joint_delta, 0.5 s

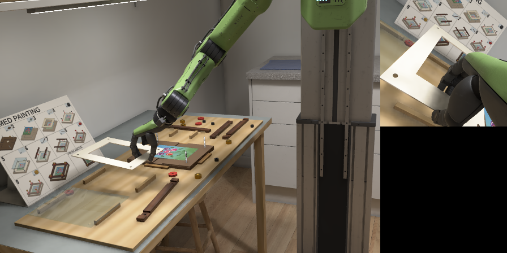R joints -18 44 86 -77 107, 285 -567 119, 0 -11 -99, -9 -99 11, 33, tips 15 23 124, 23 70 125, 6 71 125, -10 42 56. Torso joints 917. Base. Camera 1491 143 648, -87 -39 -30, -38 92 -7

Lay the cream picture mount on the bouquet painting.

R506500570384541485t502520495i499489498m500490497r500500501 B500500500
